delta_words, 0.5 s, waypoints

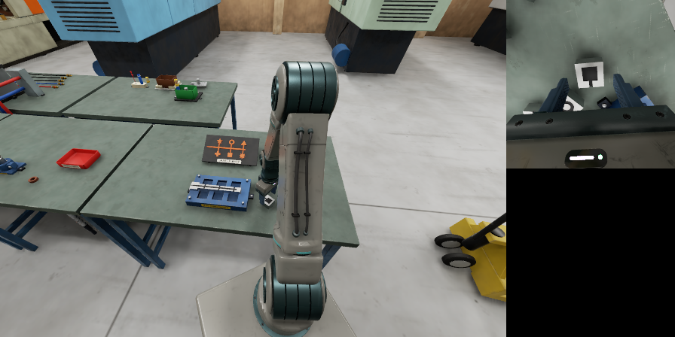R 64 679 490, 0 100 1, -68 1 -74, 67. Base. Camera 735, 0 72 70, 100 0 0

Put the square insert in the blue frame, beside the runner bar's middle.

R right 2 down 26 B500500500
